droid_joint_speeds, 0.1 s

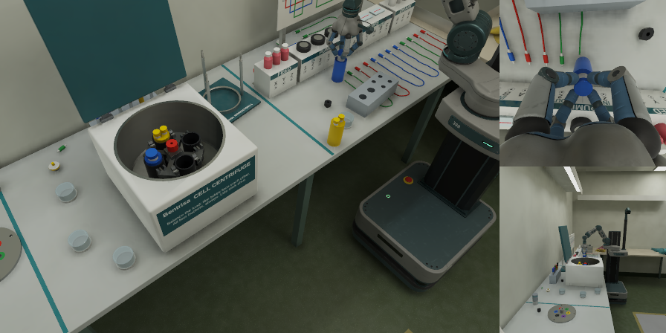R joints 104 -34 28 102 0 49 -29, 154 -533 135, 0 0 -100, 75 -66 0, 29, tips 0 -23 157, 24 0 157, 0 25 157, -24 0 157. Torso joints 591. Base. Camera 1267 300 1053, -39 -51 -77, -78 62 -1

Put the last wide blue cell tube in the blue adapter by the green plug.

[0.00, 0.00, 0.04, 0.04, 0.00, -0.07, 0.00, 0.91, 0.000, -0.045, 0.023, 0.060, -0.010, 0.034, -0.005, 0.080, 0.044, -0.075, -0.010, 0.030, 0.000, 0.000, 0.000, 0.00]
